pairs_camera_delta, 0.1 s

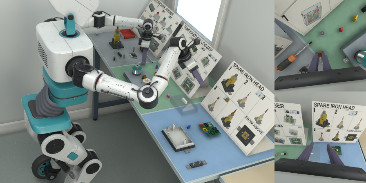R 310 -65 1769, 48 60 64, 29 58 -76, 60. L 42 -191 2251, -9 81 59, -14 57 -81, 15. Base. Camera 1172, 9 -81 -58

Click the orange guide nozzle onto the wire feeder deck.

R: position x=+0 y=+0 z=+0 | L: position x=+1 y=-15 z=-12 rotation rx=+0.0 ry=+0.1 rz=+0.0 grip=-15 | base forward=+0 left=+0 turn_left=+0.0
